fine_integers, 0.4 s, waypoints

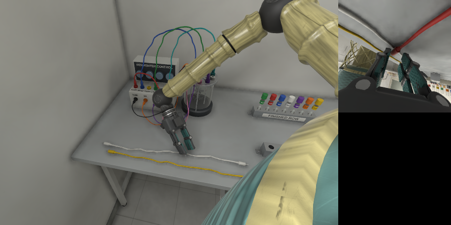R 523 -44 38, -74 -23 -63, 29 -96 0, 30. Base. Camera 134 133 602, 73 -20 -66, -27 -96 -1
52277,-4367,3784,26962,4046,-12852,3034,0,0,0

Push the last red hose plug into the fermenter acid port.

52295,-4391,3763,26924,4062,-12978,1055,-2,0,-1
